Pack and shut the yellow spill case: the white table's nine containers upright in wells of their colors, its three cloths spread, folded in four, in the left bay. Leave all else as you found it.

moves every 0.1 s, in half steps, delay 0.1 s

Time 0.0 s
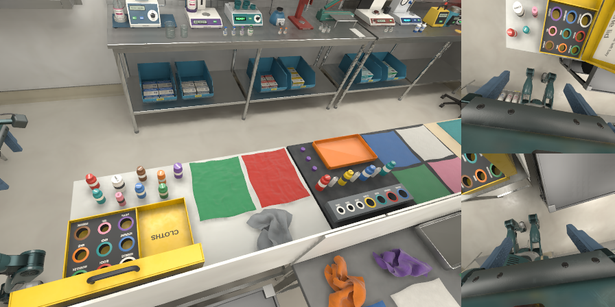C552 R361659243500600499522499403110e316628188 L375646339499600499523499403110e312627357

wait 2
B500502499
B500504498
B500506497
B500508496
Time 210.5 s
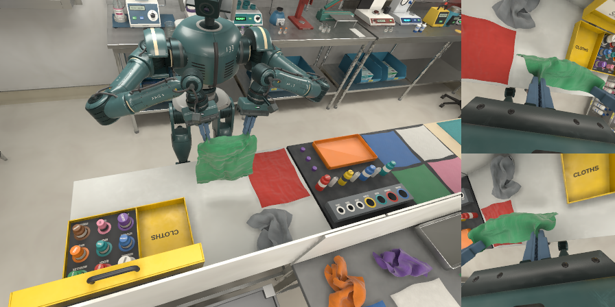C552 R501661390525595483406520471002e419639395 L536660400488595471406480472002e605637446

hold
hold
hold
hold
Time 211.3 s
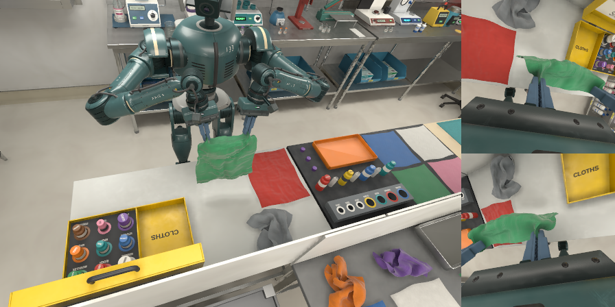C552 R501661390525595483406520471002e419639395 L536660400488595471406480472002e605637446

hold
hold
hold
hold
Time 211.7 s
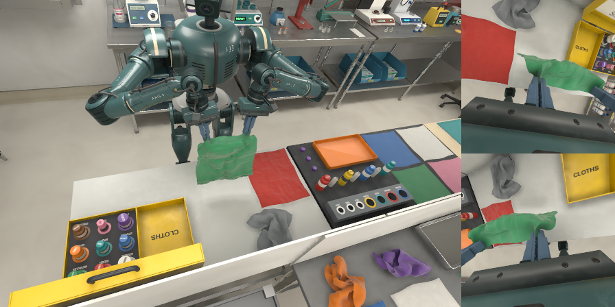C552 R501661390525595483406520471002e419639395 L536660400488595471406480472002e605637446

hold
hold
hold
hold
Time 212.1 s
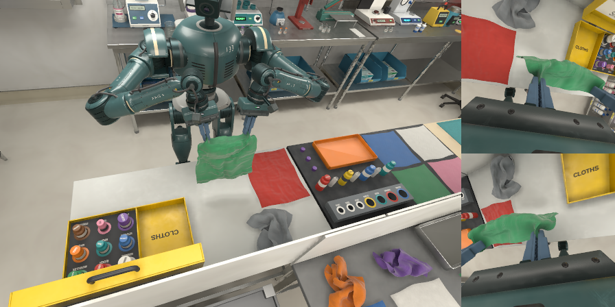C552 R501661390525595483406520471002e419639395 L536660400488595471406480472002e605637446

hold
hold
hold
hold
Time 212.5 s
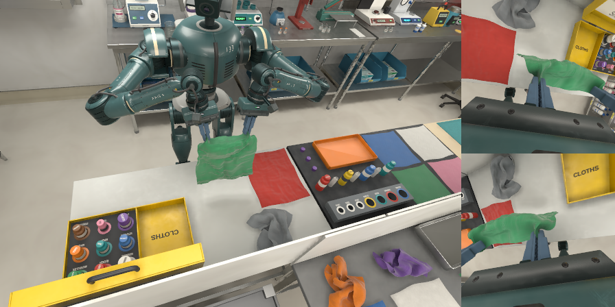C552 R501661390525595483406520471002e419639395 L536660400488595471406480472002e605637446

hold
hold
hold
hold
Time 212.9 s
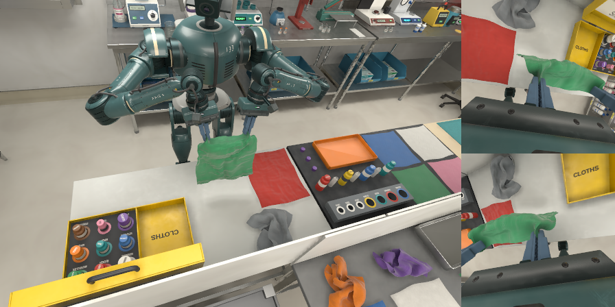C552 R501661390525595483406520471002e419639395 L536660400488595471406480472002e605637446

hold
hold
hold
hold
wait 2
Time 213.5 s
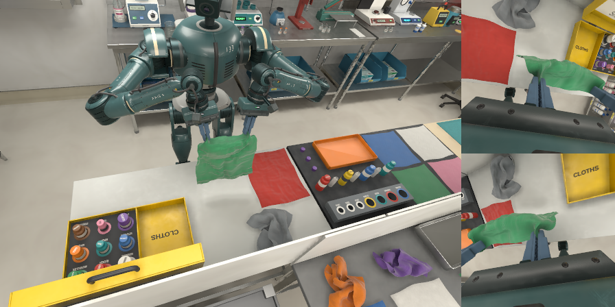C552 R501661390525595483406520471002e419639395 L536660400488595471406480472002e605637446

hold
hold
hold
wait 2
R502502488 L502502488
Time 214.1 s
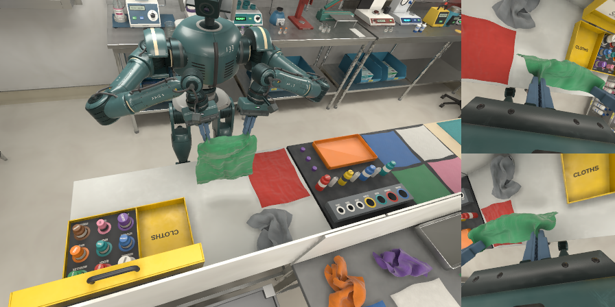C552 R501661390525595483406520471002e419639395 L536660400488595471406480472002e605637446

R505506475 L505506475
R508510462 L508512462
R510512454498500499500 L510514454
R511514449 L510514448
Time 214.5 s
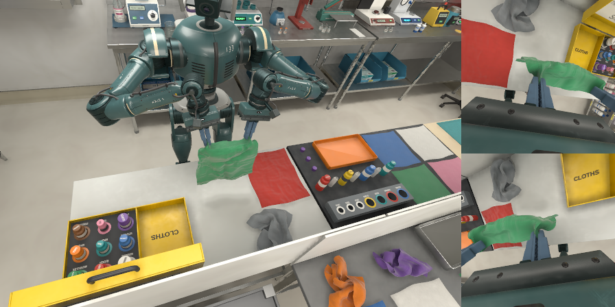C552 R502662384525595483406520471002e419640395 L538662394488595471406480472002e604637446

R513514448 L510514448
R513514448 L511514449
R513514448 L511514449
R511514449 L511514449
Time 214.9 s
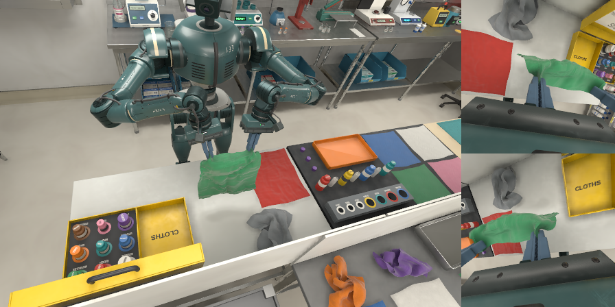C552 R505665373526595482406520471002e422641394 L540665383488595471406480472002e602638443

R511514449 L511514447
R513512448 L510514448
R513512448 L511514449
R511514449 L511514449498498499500
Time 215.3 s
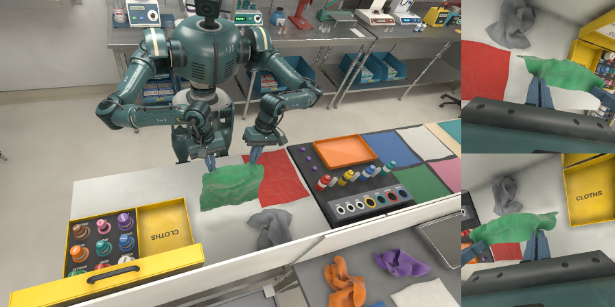C552 R507668361526595482406520471002e426642393 L543668371488595471406480472002e598639440

R510518454 L510516451
R506528471501500498500 L504528467500500500500
R502540491 L500540487502500501500
R495544512502500501500 L497544510502500501500
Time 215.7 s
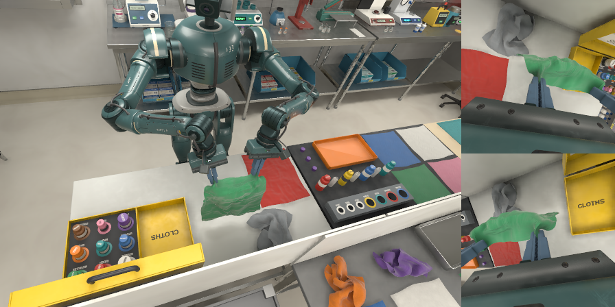C552 R509673353526595483406520471002e430643393 L545674363489595471406480471002e593640437

R491544526502500501500 L492544528e515520513
R490542533503500500500e475518508 L492542535502500501500
R490542536 L489542535504500501500
R489540535504500501500 L489542535
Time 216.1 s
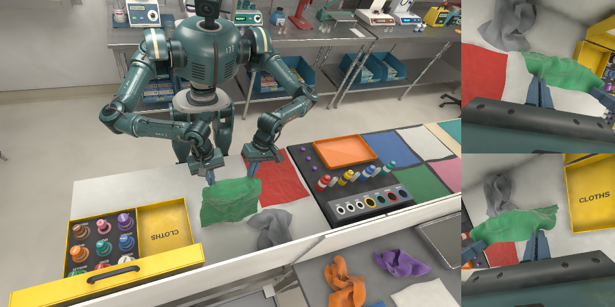C552 R507683359526595484406520471002e426648394 L543683368488595472406480471002e596645440

R487540537 L489542538506500500500
R489540538503498503500 L489540538
R489540538503498503500 L489538538504502501500
R489540538503500503500 L489540538
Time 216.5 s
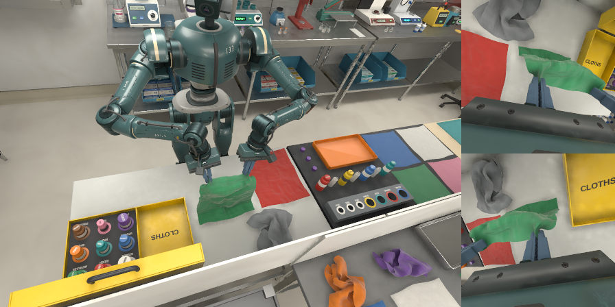C552 R505692367524596486406519471002e422652396 L540692376488596475406481471002e598650443

R489540538504500501500 L490540536503500500500
R489540538504498501500 L489540538503500500500
R489538535 L487538537503500500500
R489538535503500503500 L489540538504500501500
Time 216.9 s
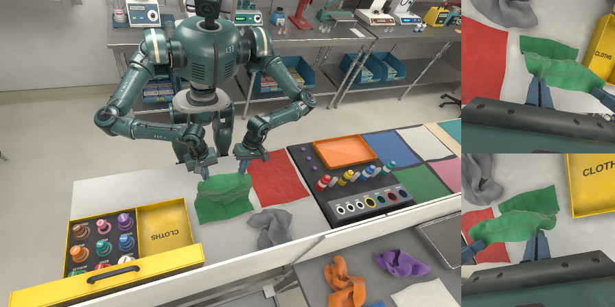C552 R502701375523597489406519471002e418657399 L538701385488597477406481471002e600655446

R489540538 L490540536504500501500e505514512
R490540536503500503500 L490540536503500500500
R489540535 L487540537504500498500
R487540537503498500500 L487540537
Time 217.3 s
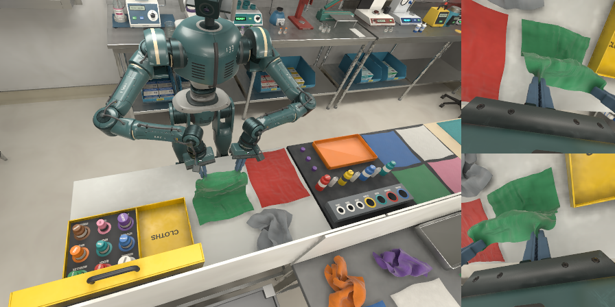C552 R500709383521597491406518472002e415661402 L535709393488597480406482471002e601659449

R489540538503498500500 L489540538503502500500
R489540538503500503500 L490540536504502501500
R490538536503500503500 L490540536
R490538536e491510511 L487538537503500500500
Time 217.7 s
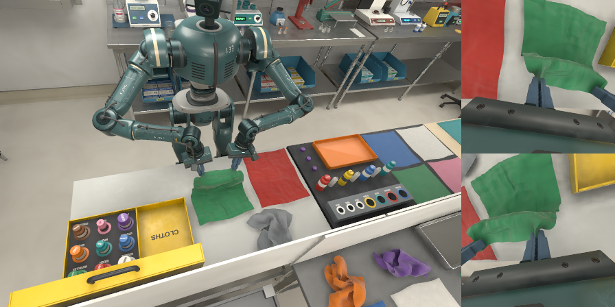C552 R498717390521598492406518471002e412665405 L533717399487598482406483471002e601664452

R489540538502500501500 L487538537503500500500
R489540538503498503500 L489540538503500500500
R487540537 L490540536503500500500
R489538535504500501500 L489540538504500501500
